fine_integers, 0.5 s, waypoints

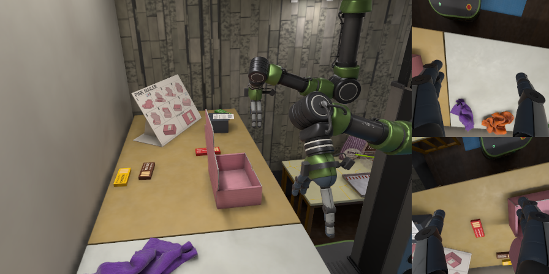R 399 -332 186, 0 0 -100, 17 99 0, 126, tips 0 -75 145, 12 74 147, -12 74 146. L 445 268 187, 0 0 -100, 0 100 0, 126, tips 0 75 146, 12 -74 146, -12 -74 147. Base. Camera 768 756 643, -13 -89 -43, -99 16 -4
39907,-33150,18617,-2710,-31255,4,12610,0,-7509,14548,1152,7362,14659,-1151,7407,14638,44458,26816,18687,-70,-31395,26,12610,0,7547,14552,1151,-7414,14644,-1152,-7423,14663,0,0,0

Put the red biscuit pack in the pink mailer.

39678,-33316,18617,-2721,-31271,-47,12609,0,-7538,14547,1152,7323,14644,-1152,7311,14620,44230,26649,18887,47,-31492,53,12610,0,7480,14527,1152,-7381,14642,-1151,-7389,14660,5334,-704,143
